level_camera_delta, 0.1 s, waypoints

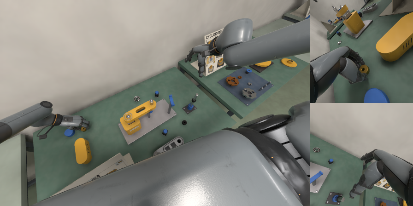R 196 371 442, 0 100 0, -34 0 94, 96, tips 17 -13 122, 29 106 123, 6 107 125, -13 40 67. L -465 691 237, 0 100 0, -96 0 -28, 26, tips 16 -25 124, 25 -69 125, 6 -66 125, -13 -40 64. Base. Camera 713, 0 85 53, 100 0 0

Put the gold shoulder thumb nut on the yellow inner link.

R499500500t500500500r500500500 L500450500500500500485t502487497i499506499m500505498r500500496 B500500500
